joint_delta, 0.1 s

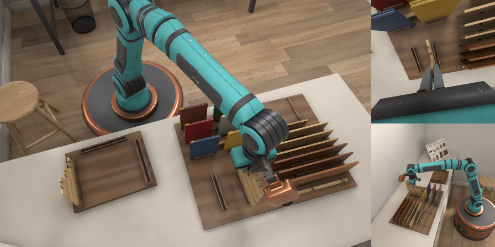R joints -10 16 78 0 86 23, 812 135 155, 0 0 -100, 22 97 0, 5. Base. Camera 998 -154 930, -45 23 -86, 47 88 -1

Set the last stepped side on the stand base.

R542482497499521454495 B500500500
